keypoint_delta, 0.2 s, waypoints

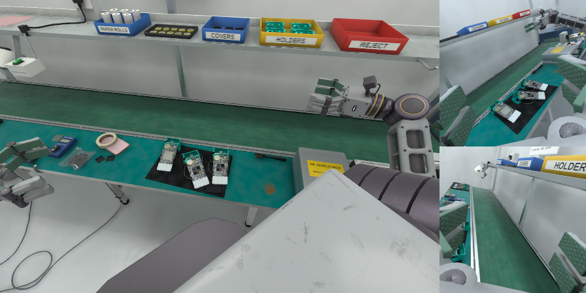R 296 317 521, -85 7 52, 52 5 85, 112. L -384 327 249, 83 8 55, 55 2 -84, 112. Camera 615, 0 74 68, 100 0 0

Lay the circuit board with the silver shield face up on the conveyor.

R500483500499501500499500500 L500483499500501501500500501
